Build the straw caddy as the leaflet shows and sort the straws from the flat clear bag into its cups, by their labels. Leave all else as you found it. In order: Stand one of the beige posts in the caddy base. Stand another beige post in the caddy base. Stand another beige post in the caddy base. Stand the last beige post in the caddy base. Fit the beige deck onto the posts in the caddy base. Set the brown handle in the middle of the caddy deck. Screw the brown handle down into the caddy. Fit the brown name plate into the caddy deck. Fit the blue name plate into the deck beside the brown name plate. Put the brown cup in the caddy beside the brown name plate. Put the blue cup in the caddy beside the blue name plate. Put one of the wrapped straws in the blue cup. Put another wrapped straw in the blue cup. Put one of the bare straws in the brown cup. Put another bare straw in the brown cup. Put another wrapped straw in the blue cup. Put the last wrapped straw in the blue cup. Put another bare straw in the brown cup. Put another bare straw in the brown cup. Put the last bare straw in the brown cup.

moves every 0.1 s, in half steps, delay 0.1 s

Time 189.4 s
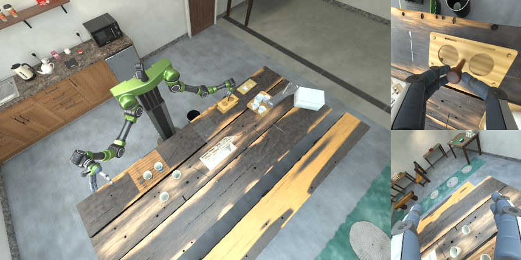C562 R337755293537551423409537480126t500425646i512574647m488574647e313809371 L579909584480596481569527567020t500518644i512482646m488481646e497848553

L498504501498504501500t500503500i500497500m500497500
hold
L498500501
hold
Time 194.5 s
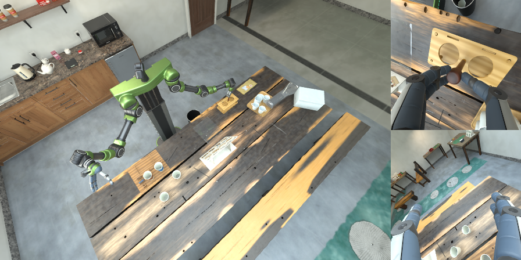C562 R337755293537551423409537480126t500425646i512574647m488574647e313809371 L579910584481596479563528573018t500517644i512483646m488481646e497847553

L500504500t500502500i500497500m500497500
Lt500502500
hold
hold
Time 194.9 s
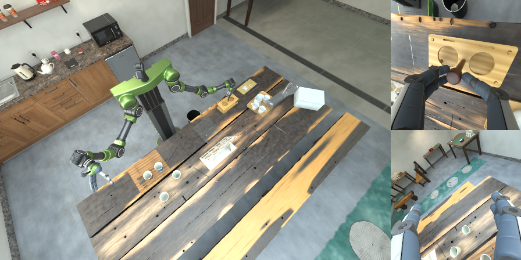C562 R337755293537551423409537480126t500425646i512574647m488574647e313809371 L579910584480596482571527565024t500520644i512480646m488479646e496848553

hold
Lt500499500
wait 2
L497496502498484501500
L494492502498462501500
L492492503500430503500
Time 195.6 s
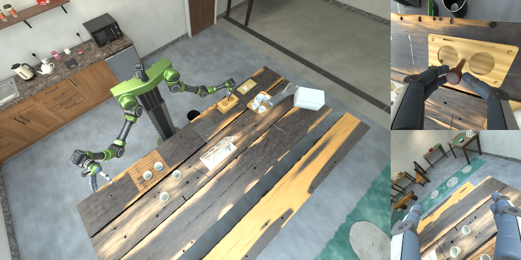C562 R337755293537551423409537480126t500425646i512574647m488574647e313809371 L579910584480596481570527566025t500520644i512479646m488478646e496848553

L492494503500402503500
L492498503501378502500
L490498503500360500500
L490500503501350502500
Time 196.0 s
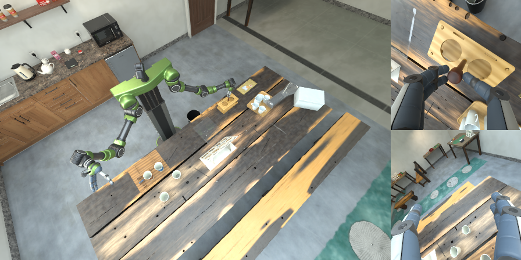C562 R337755293537551423409537480126t500425646i512574647m488574647e313809371 L578909584490596473533529590025t500521644i512479646m488478646e497847553

L490498500501346502500
L492498499501344502500t500499499
L493498498501346502500
L493500498501362502500
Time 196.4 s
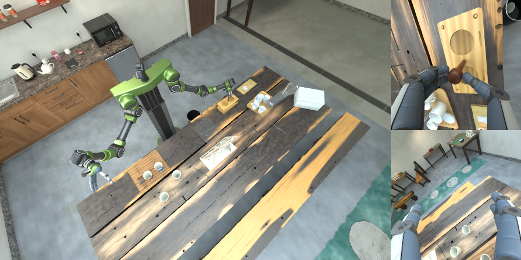C562 R337755293537551423409537480126t500425646i512574647m488574647e313809371 L577909584513596475455528585025t500521644i512479646m488478646e497847553

L494500499501386502500t500504501i500503500m500504500
L494498499501426502500t500504502i500504500m500510500
Lm500506500
L497498502t500500501i500501500m500501499
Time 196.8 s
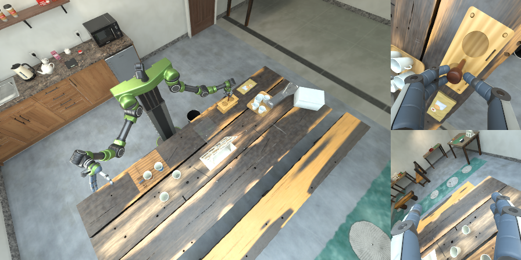C562 R337755293537551423409537480126t500425646i512574647m488574647e313809371 L577909583525596488414528542025t500522644i512481646m488479647e497847553

Lt500492498i500504498m500505497
Lt500485494i500510496m500512495
Lt500481492i500514495m500516494
Lt500485493
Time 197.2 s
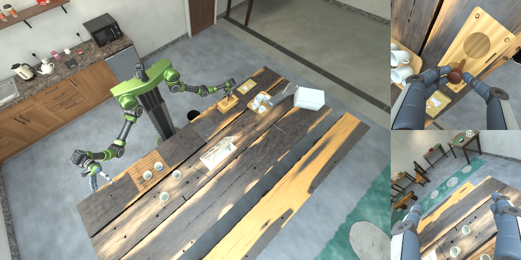C562 R337755293537551423409537480126t500425646i512574647m488574647e313809371 L577909583526596491409527532021t500520644i512483646m488481646e497847553

Lt500484494i500514495m500517494
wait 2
L498502501
L498504504499502498500
L498504504499516498500
L499504506499536498500
L500504507500568500500
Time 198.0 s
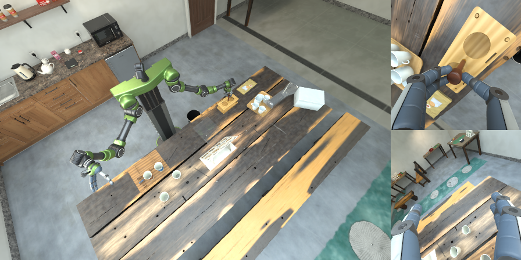C562 R337755293537551423409537480126t500425646i512574647m488574647e313809371 L577910583526596490410528533018t500518643i512485645m488482646e497847553

L501504509500596500500
L503504508500624500500
L506504508500642500500
L508504507502652499500
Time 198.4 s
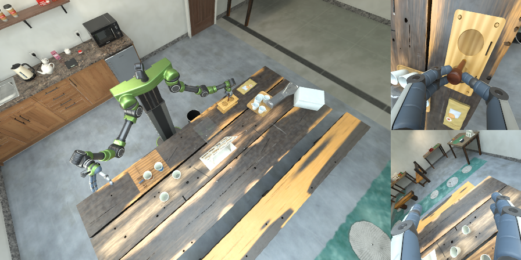C562 R337755292537551423409537480126t500425646i512574647m488574647e313809371 L577910584519596479434528570018t500518643i512485645m488482646e497847553

L506504505502656499500
L507504502500658497500
L508504501500654497500
L507504500500638497500
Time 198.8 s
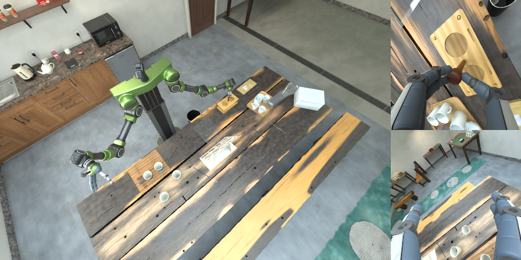C562 R337755293537551423409537480126t500425646i512574647m488574647e313809371 L578910584500596471498529596018t500518643i512485645m488482646e497847553

L506504498500614497500t500489496i500510496m500513495
L503504498500576497500t500496499i500504499m500505499
L502504499t500501500i500499500m500499500
Lt500502500i500498500m500498500
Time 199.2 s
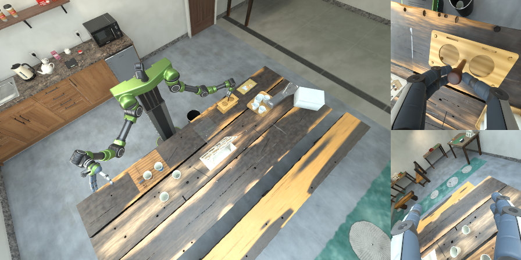C562 R337755293537551423409537480126t500425646i512574647m488574647e313809371 L578910584481596480566528570019t500518643i512484645m488482646e497847553

Lt500502500i500498500m500498500
L500504500500502500500
hold
hold
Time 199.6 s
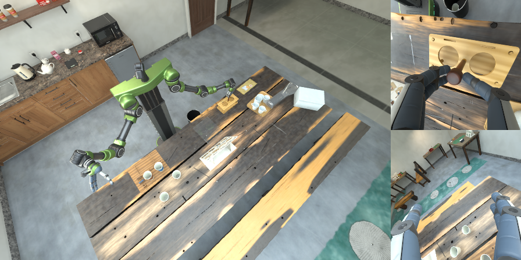C562 R337755293537551423409537480126t500425646i512574647m488574647e313809371 L579910584480596481571528565024t500521644i512481646m488479646e497848553

L498498501
Li500501499
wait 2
L497494502500484500500
L495490504500464500500
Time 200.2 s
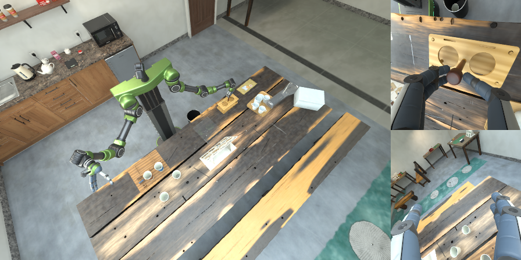C562 R337755293537551423409537480126t500425646i512574647m488574647e313809371 L579910584479596481571528565024t500521644i512481645m488479646e497848553

L494490505500432500500
L492494503500402500500i500502500
L492498503500376500500i500501500
L492498503500360500500
